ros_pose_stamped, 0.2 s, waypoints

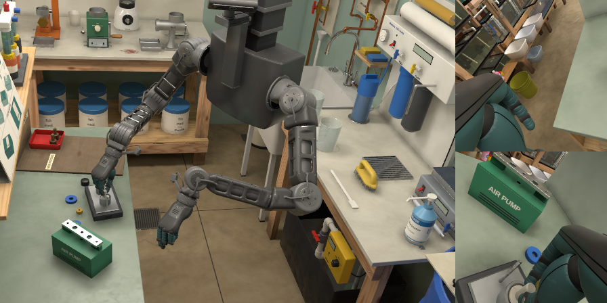R 480 -223 92, 1 -1 -100, 98 20 1, 2, tips 15 34 124, 16 58 126, 7 45 63, -10 43 55. L 553 202 188, 1 1 -100, -98 -18 -1, 16, tips 15 -25 124, 15 -69 126, 7 -43 74, -10 -40 66. Base. Camera 1422 1078 1342, -66 -52 -54, -68 73 12
right_pose: {position: {x: 0.4801, y: -0.2232, z: 0.0923}, orientation: {x: 0.631, y: 0.776, z: 0.002, w: 0.007}}
right_gripper: {position: 0.0022}
right_thumb: {thumb_x: 0.0152, thumb_y: 0.0344, thumb_z: 0.1243}
right_index: {index_x: 0.0157, index_y: 0.0584, index_z: 0.1257}
right_middle: {middle_x: 0.0066, middle_y: 0.0449, middle_z: 0.0627}
right_ring: {ring_x: -0.0100, ring_y: 0.0428, ring_z: 0.0555}
left_pose: {position: {x: 0.5533, y: 0.2016, z: 0.1879}, orientation: {x: -0.767, y: 0.641, z: 0.000, w: 0.004}}
left_gripper: {position: 0.0156}
left_thumb: {thumb_x: 0.0146, thumb_y: -0.0253, thumb_z: 0.1243}
left_index: {index_x: 0.0150, index_y: -0.0686, index_z: 0.1256}
left_middle: {middle_x: 0.0066, middle_y: -0.0432, middle_z: 0.0739}
left_ring: {ring_x: -0.0097, ring_y: -0.0401, ring_z: 0.0660}
base: {forward: 0.0000, left: 0.0000, turn_left: 0.000}

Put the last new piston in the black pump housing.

right_pose: {position: {x: 0.4802, y: -0.2232, z: 0.0873}, orientation: {x: 0.631, y: 0.776, z: 0.002, w: 0.008}}
right_gripper: {position: 0.0000}
right_thumb: {thumb_x: 0.0162, thumb_y: 0.0457, thumb_z: 0.1213}
right_index: {index_x: 0.0168, index_y: 0.0490, index_z: 0.1227}
right_middle: {middle_x: 0.0066, middle_y: 0.0449, middle_z: 0.0625}
right_ring: {ring_x: -0.0099, ring_y: 0.0428, ring_z: 0.0554}
left_pose: {position: {x: 0.5538, y: 0.2016, z: 0.1881}, orientation: {x: -0.767, y: 0.641, z: -0.001, w: 0.004}}
left_gripper: {position: 0.0157}
left_thumb: {thumb_x: 0.0146, thumb_y: -0.0254, thumb_z: 0.1243}
left_index: {index_x: 0.0149, index_y: -0.0689, index_z: 0.1256}
left_middle: {middle_x: 0.0057, middle_y: -0.0430, middle_z: 0.0740}
left_ring: {ring_x: -0.0098, ring_y: -0.0401, ring_z: 0.0661}
base: {forward: 0.0001, left: 0.0003, turn_left: 0.000}
